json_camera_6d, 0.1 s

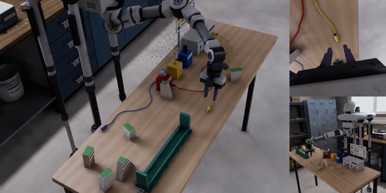R 314 -1 1777, -3 83 55, 82 34 -47, 36. Base. Camera 1296, -6 -74 -67
{"arm": {"position": [0.314, -0.001, 1.777], "rotation": [0.576, -0.439, 0.690, 0.817, 0.341, -0.466], "gripper": 0.036}, "base": [0.000, 0.000, 0.000]}

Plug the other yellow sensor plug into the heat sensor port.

{"arm": {"position": [0.316, 0.019, 1.795], "rotation": [0.505, -0.459, 0.731, 0.863, 0.290, -0.414], "gripper": 0.036}, "base": [0.000, 0.000, 0.000]}
